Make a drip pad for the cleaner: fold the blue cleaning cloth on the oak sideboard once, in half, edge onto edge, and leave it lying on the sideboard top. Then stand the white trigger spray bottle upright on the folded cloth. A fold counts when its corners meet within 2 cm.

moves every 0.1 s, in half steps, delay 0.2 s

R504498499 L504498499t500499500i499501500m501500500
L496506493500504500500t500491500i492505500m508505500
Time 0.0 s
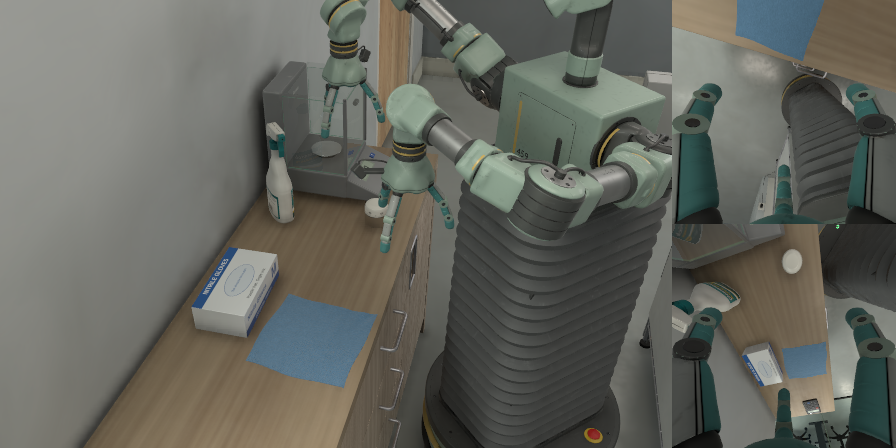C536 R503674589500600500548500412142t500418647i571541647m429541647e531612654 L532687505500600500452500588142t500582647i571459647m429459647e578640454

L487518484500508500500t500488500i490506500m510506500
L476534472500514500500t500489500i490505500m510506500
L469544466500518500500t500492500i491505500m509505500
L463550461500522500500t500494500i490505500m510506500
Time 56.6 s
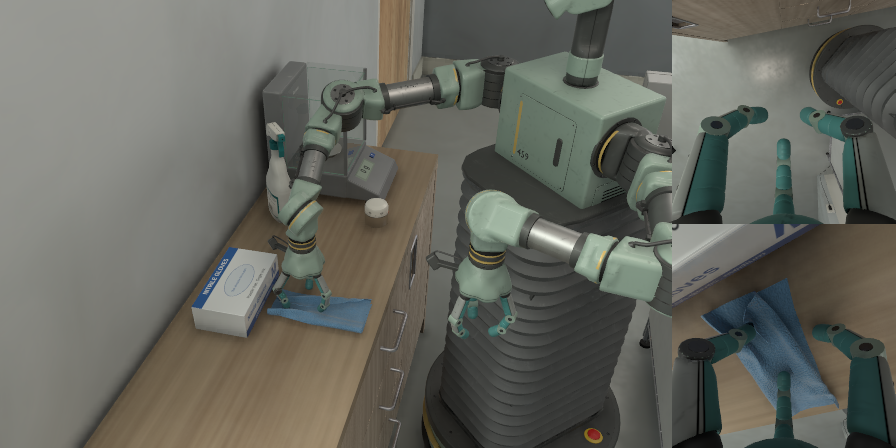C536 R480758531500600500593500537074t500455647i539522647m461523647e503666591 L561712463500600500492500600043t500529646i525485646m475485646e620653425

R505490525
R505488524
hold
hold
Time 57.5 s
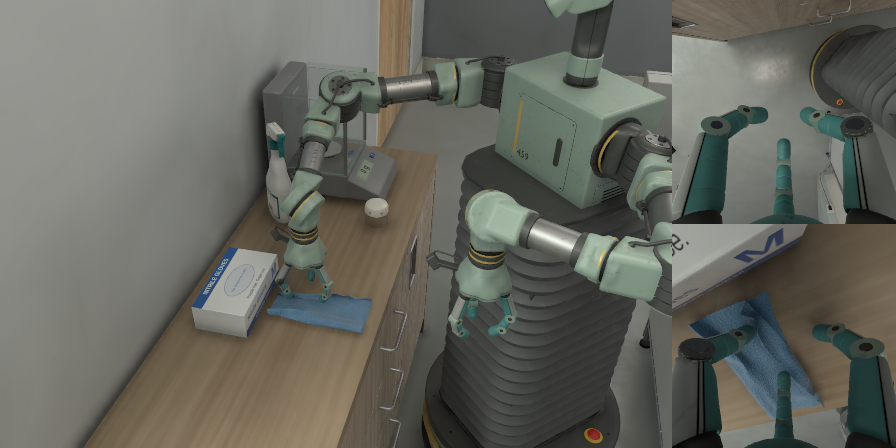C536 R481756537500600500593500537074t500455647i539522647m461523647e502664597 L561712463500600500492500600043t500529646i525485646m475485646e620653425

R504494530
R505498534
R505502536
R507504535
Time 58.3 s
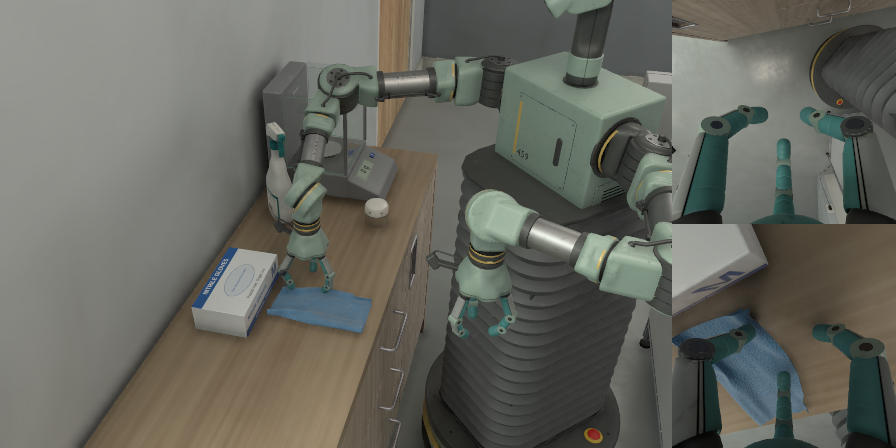C536 R482757546500600500593500537074t500455647i539522647m461523647e501663605 L561712463500600500492500600043t500529646i525485646m475485646e620653425

R508480527
R508458519
R506434507
R507420494
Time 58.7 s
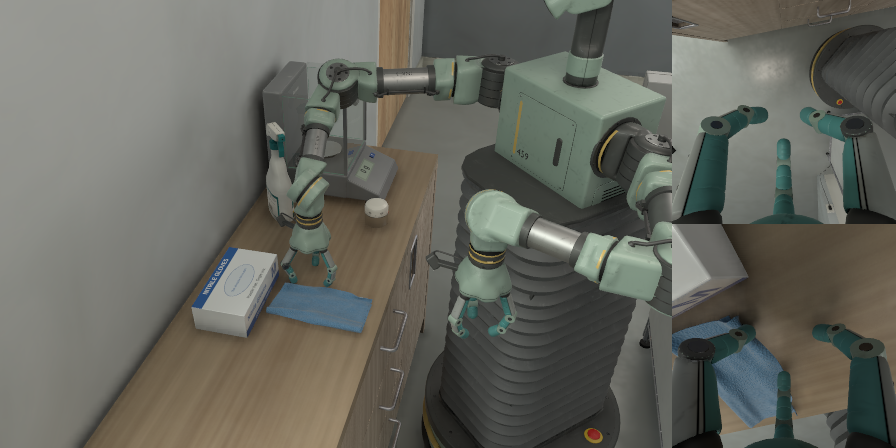C536 R483756551500600500593500537074t500455647i539522647m461523647e501662610 L561712463500600500492500600043t500529646i525485646m475485646e620653425

R506418489
R505426487
R504452491
R503476495
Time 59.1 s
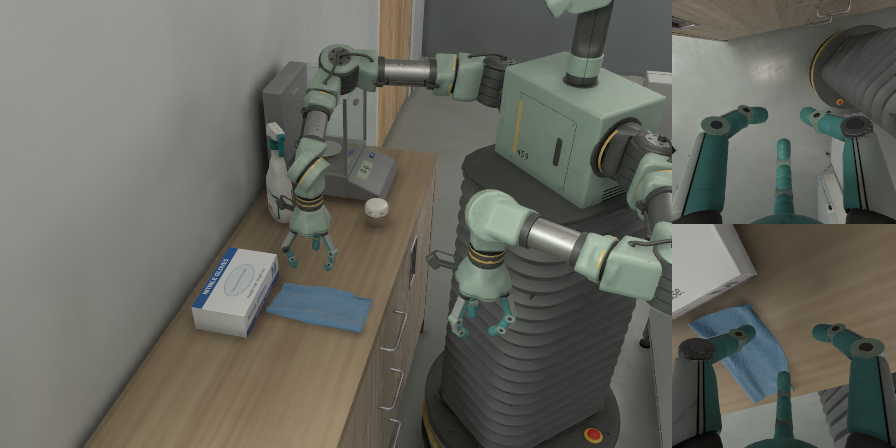C536 R483744551499600500593501537074t500455647i539522647m461523647e501655613 L561712463500600500492500600043t500529646i525485646m475485646e620653425

hold
hold
hold
hold
hold
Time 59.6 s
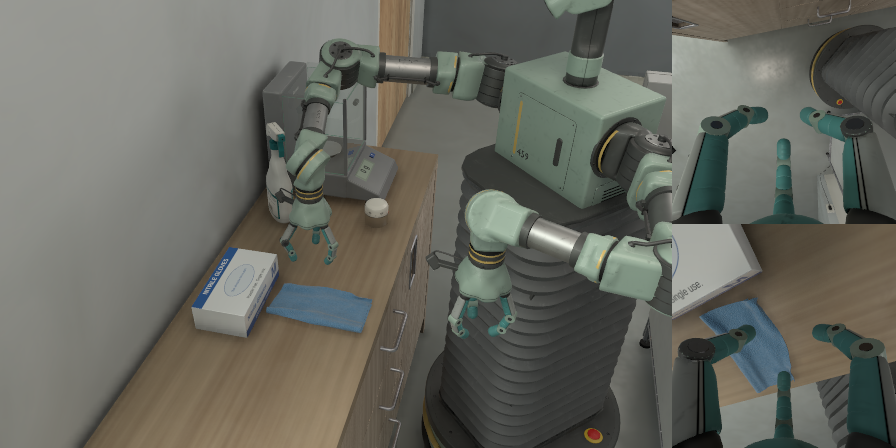C536 R484739550500600500593500537074t500455647i539522647m461523647e502651612 L561712463500600500492500600043t500529646i525485646m475485646e620653425

R502498500
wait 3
R505502493500502500500t500496500i503502500m497502500
R509508486500506500500t500487500i510507500m489506500
R513516475500508500500t500481500i516510500m484509500
R516520468500510500500t500486500
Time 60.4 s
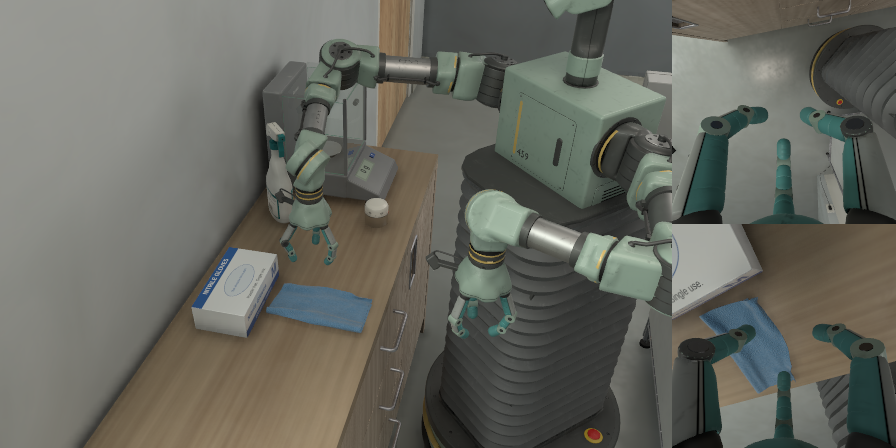C536 R484739549500600500593500537074t500455647i539522647m461523647e502651612 L561712463500600500492500600043t500529646i525485646m475485646e620653425

R519524461500512500500e499518457
R520526459500514500500e501518453
R520528459500514500500
R518528460500514500500
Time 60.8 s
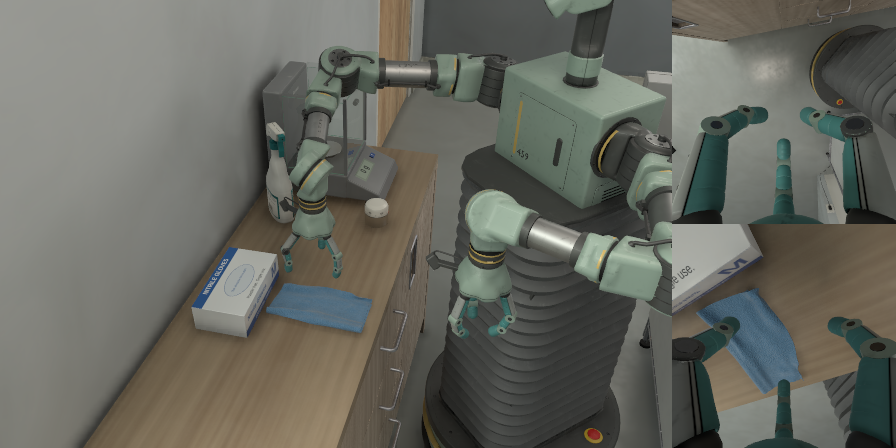C536 R486742544500600500595500531110t500437647i555532647m446531647e501654606 L561712463500600500492500600043t500529646i525485646m475485646e620653425

R515532462498510500500
R511532465498506500500
R508532470
R505530476500502500500
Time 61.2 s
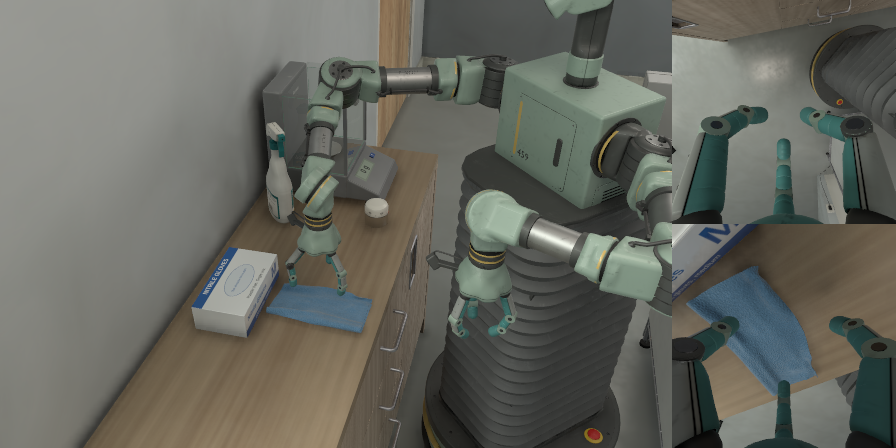C536 R489748536500600500597500524112t500436647i555532647m445532647e501658599 L561712463500600500492500600043t500529646i525485646m475485646e620653425

R502526481
R500522488
R500516488
R497512486
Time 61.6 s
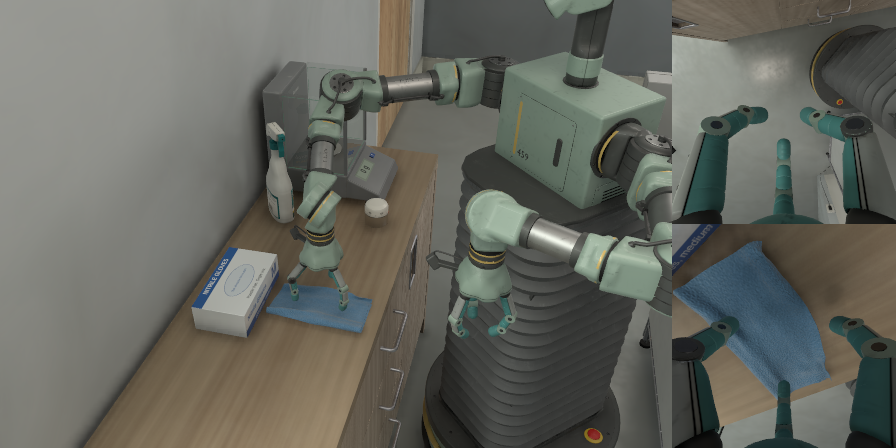C536 R490754531500600500598500522112t500436647i555532647m445532647e502662593 L561712463500600500492500600043t500529646i525485646m475485646e620653425

R496506480
R494502479
R495500476
R494498479
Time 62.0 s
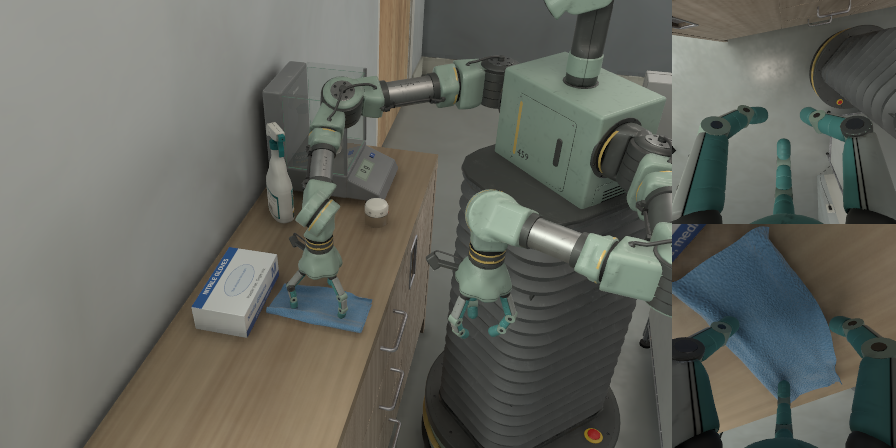C536 R489757529500600500598500522112t500436647i555532647m445532647e503665590 L561712463500600500492500600043t500529646i525485646m475485646e620653425

R494498481
R496496482
R498496490
hold
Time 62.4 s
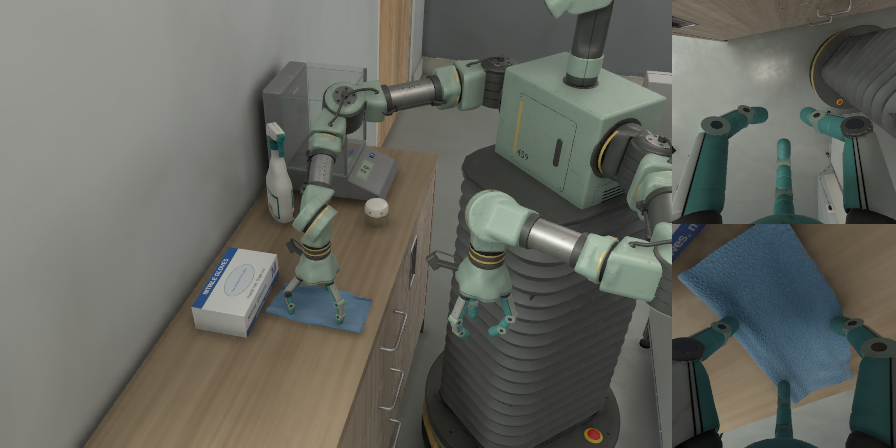C536 R488757524500600500598500522112t500436647i555532647m445532647e504666586 L561712463500600500492500600043t500529646i525485646m475485646e620653425

hold
hold
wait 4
R500500502506500499500
R502502502510500498500
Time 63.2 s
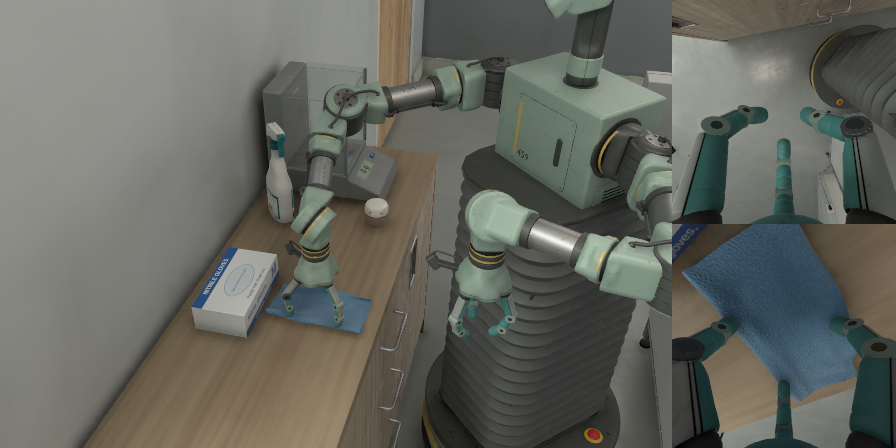C536 R487757523500600500598500522112t500436647i555532647m445532647e504666584 L561712463500600500492500600043t500529646i525485646m475485646e620653425

hold
R502500500
R499500496502500500500
R498498492
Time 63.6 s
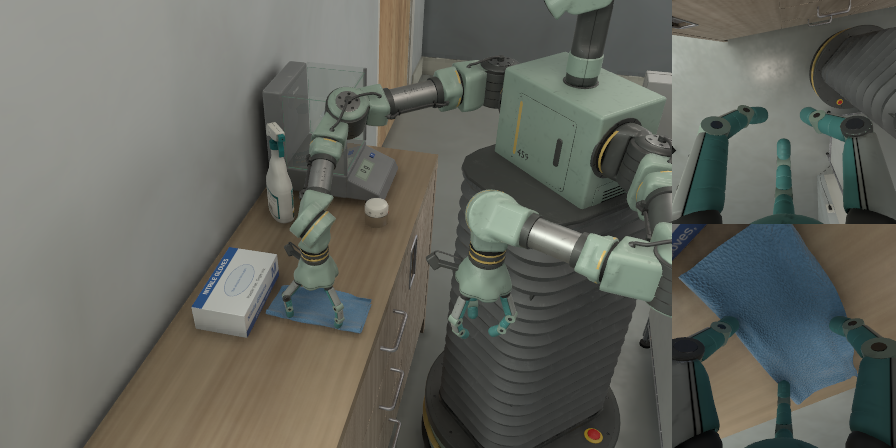C536 R487757523501600504598498522112t500436647i555532647m445532647e505667581 L561712463500600500492500600043t500529646i525485646m475485646e620653425

R498498490
R498498490
R498498490
R498498490t500499499
